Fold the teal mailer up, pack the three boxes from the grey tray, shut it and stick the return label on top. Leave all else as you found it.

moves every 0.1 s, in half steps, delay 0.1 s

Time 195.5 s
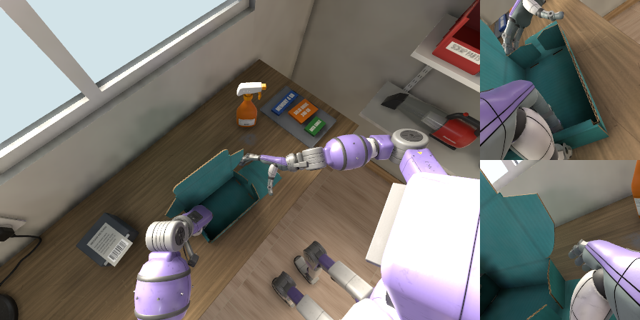C566 R514683312437548440432504574096t515466608i521628608m504627611r488624610e635651329 L470687269486598484441479422000t515467623i518449623m507454562r490457556e468644188

R509456514532504497500i500501499e511480504
R501458504534504498500
R500456503534504498500r500501500
R501456504533506499500
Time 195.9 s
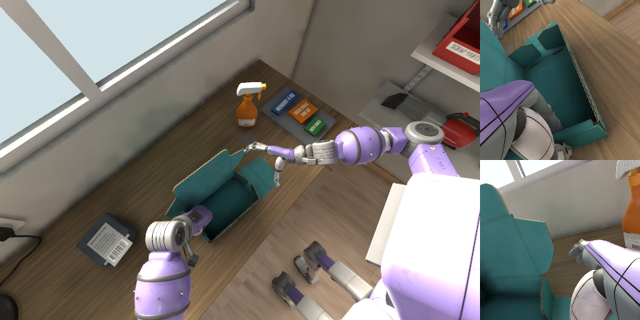C566 R518675316437562452434491575096t515464606i521629607m503630608r488630605e639645330 L470687269486598484441479422000t515466623i518449623m507454562r490457556e468644188

R501460504531504500500
R500478503520502499500 Lt505469486i503520490m500501501
R498492501
hold
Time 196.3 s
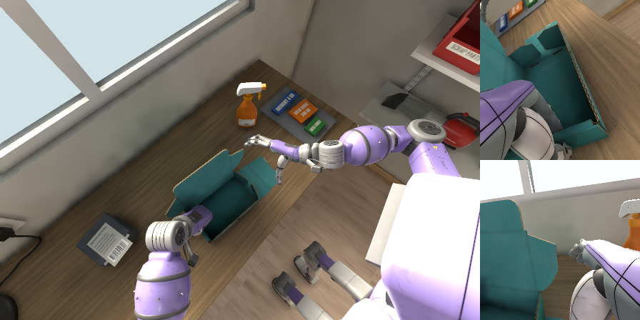C566 R518667317437571469436476573096t515464606i521630607m503630608r488631605e638644331 L470687269486598484441479422000t515466623i518449623m507454562r490457556e468644188

hold
R497502500500500500500t501500500
Rt516510507i501503499m501502500
Rt548539510i503507496m501506500r499503499
Rt564572497i504508495m500516498r498506498
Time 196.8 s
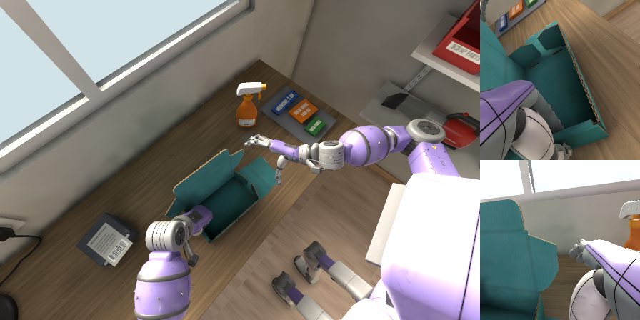C566 R518667317437571469436476573096t519466608i521631606m504631608r488631605e638644331 L470687269486598484441479422000t515467623i518449623m507454562r490457556e468644188

Rt547596474i504509493m500520493r496511495
Rt501597460i503505496m500511496r496510494
Rt473568469i502504496m500503499
Rt479529487m500501500r499501499
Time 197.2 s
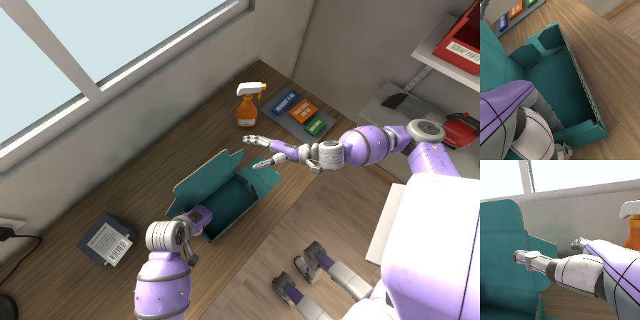C566 R518667317437571469436476573062t586570589i526641599m504651603r484643599e638644331 L470687269486598484441479422000t515467623i518449623m507454562r490457556e468644188

Rt490505500i496491510m500494506r500498502
Rt493488510i490461527m499454522r500479515
Rt485473513i491430529m500409506r504427518
Rt474462507i495427515m502408466r507404482 Lt506469486
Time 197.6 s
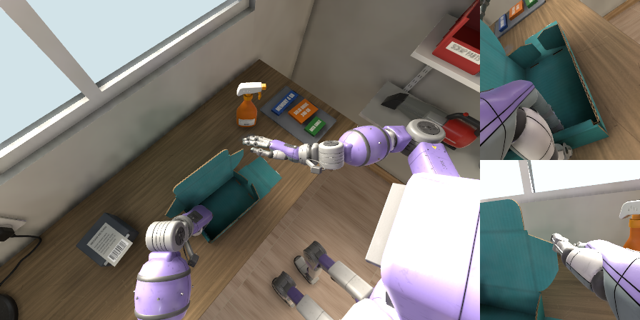C566 R518667317437571469436476573011t558592584i519617619m503619622r483628610e638644331 L470687269486598484441479422000t515467623i518449623m507454562r490457556e468644188

Rt468459495i500446500m503446454r506428454
Ri501472496r504473455
Rt488486495i501490498r501496479
Rt496496498i500496499m500499494r500500493
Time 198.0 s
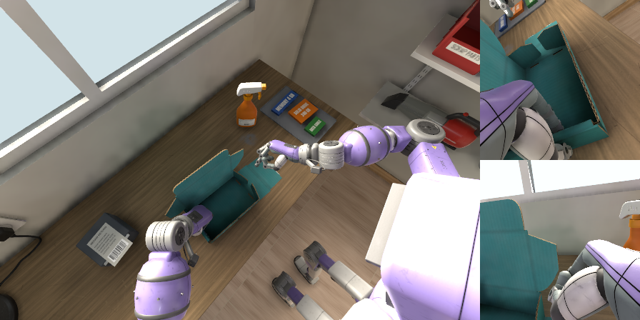C566 R518667317437571469436476573000t527550584i517553626m506544580r490541574e638644331 L470687269486598484441479422000t515467623i518449623m507454562r490457556e468644188

R496500495503500500500t498498499i500497499r500500497
R478502467513502500500
R458502433522504498500t499498499
R447500417527504498500t498499499e398542499
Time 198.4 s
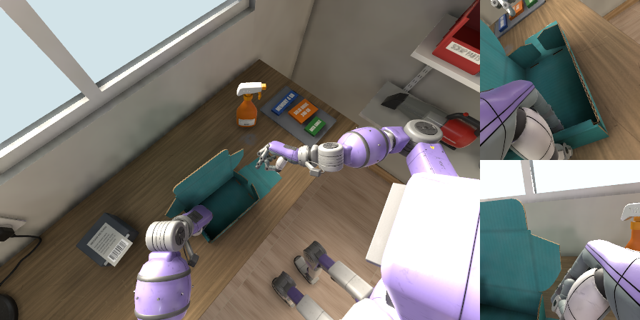C566 R516667315437572472437473572000t523545581i517549625m506543575r490540566e635646331 L470687269486598484442479422000t515467623i518449623m507454562r490457556e468644188

R447498414530504499500e386538493
R448498416530504499500e379536483
R446500412530504499500e372534471
R444500414528504500500e373526459
